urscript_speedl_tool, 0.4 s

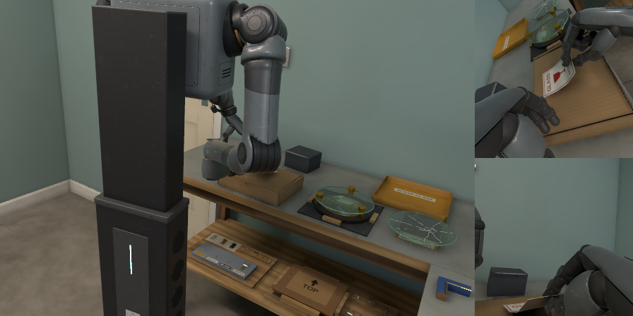R 116 527 1277, 45 60 66, 77 -63 4, 0, tips 16 42 122, 24 51 124, 6 45 64, -14 43 57. L 21 511 1401, -20 98 5, -95 -20 24, 50, tips 17 -14 124, 27 -80 124, 6 -80 125, -16 -80 121. Base. Camera 622, 3 36 93, 100 -7 0

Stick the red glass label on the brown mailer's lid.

speedl(in_tool([-0.019, -0.023, 0.003, 0.15, -0.10, 0.01]), a=5) # right
rq_move(255) # right
set_thumb([0.000, 0.000, 0.000]) # right
set_index([0.000, 0.000, 0.000]) # right
set_middle([0.000, 0.000, 0.000]) # right
set_ring([0.000, 0.000, 0.000]) # right
speedl(in_tool([0.046, -0.177, -0.011, 0.02, -0.01, -0.03]), a=5) # left
rq_move(124) # left
set_thumb([0.000, 0.000, 0.000]) # left
set_index([0.000, 0.000, 0.000]) # left
set_middle([0.000, 0.000, 0.000]) # left
set_ring([0.000, 0.000, 0.000]) # left
set_base([0.000, 0.000, 0.000])
